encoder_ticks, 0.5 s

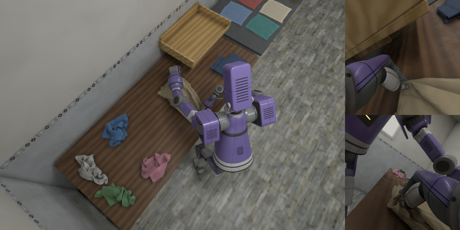R joints 65 33 -71 99 121 -62 -84, 287 54 34, -34 48 -81, -39 71 59, 0, tips 13 37 124, 22 50 126, 1 51 127, -12 47 122. L joints 85 15 -36 42 51 -56 -22, 710 153 33, 0 0 -100, -87 49 0, 0, tips 17 -38 125, 21 -51 126, 8 -50 127, -13 -47 122. Torso joints 422. Base. Camera -313 544 1583, 39 -14 -91, -29 -96 2
2792,2428,1246,3173,3424,1345,1095,0,13,37,124,22,50,126,1,51,127,-12,47,122,3015,2216,1636,2523,2626,1407,1799,0,17,-38,125,21,-51,126,8,-50,127,-13,-47,122,422,0,0,2048

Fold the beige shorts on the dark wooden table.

2778,2424,1257,3153,3445,1331,1066,0,19,69,109,18,30,116,4,39,120,-12,47,121,3017,2203,1631,2505,2606,1424,1828,0,19,-73,108,19,-30,116,5,-37,120,-13,-47,122,422,0,0,2048
